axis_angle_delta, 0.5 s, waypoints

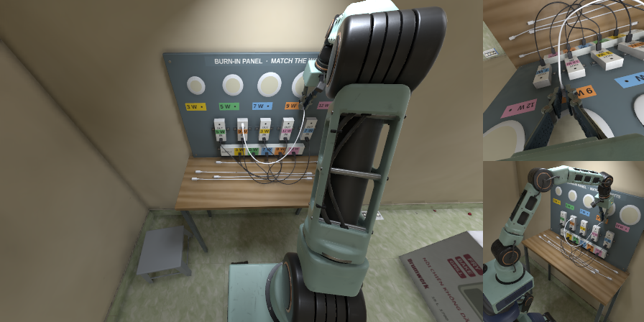R 653 -152 345, 36 0 -93, 0 100 0, 11. Base. Camera -2 133 684, 69 -1 -72, -2 -100 0

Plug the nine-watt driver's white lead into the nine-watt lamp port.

position: 1.4 0.0 0.0; rotation: -0.19 -0.98 -0.01 0.9; gripper: 0.0
base: 0.0 0.0 0.0
